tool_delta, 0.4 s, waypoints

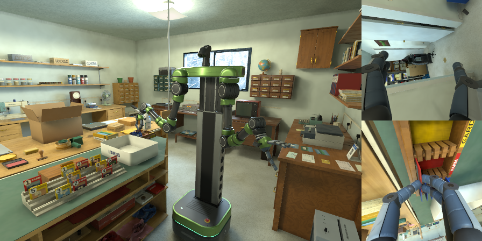R -415 494 1823, -3 92 -40, 83 -20 -51, 0, tips 0 -9 145, 12 6 146, -12 6 146. L 519 390 913, 31 31 -90, -10 95 29, 126, tips 0 75 145, 12 -74 147, -12 -74 147. Base. Camera 587, 0 22 98, 100 -1 0

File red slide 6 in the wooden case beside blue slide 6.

R501498508500502500500t500508496i500492497m500494498 L500500500500500500500
